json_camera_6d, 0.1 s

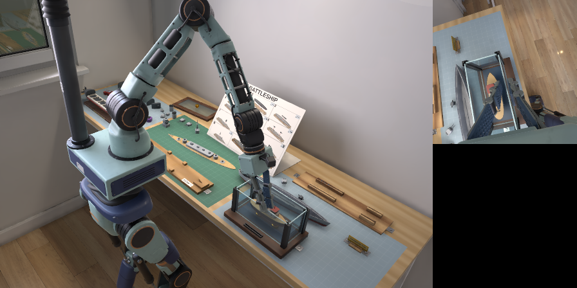R 158 192 1171, 23 93 29, -73 36 -59, 18. Base. Camera 936, 4 -83 -55
{"arm": {"position": [0.158, 0.192, 1.171], "rotation": [0.649, 0.076, -0.757, -0.726, 0.358, -0.587], "gripper": 0.018}, "base": [0.000, 0.000, 0.000]}

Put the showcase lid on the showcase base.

{"arm": {"position": [0.148, 0.153, 1.185], "rotation": [0.693, 0.065, -0.718, -0.683, 0.379, -0.625], "gripper": 0.036}, "base": [0.000, 0.000, 0.000]}
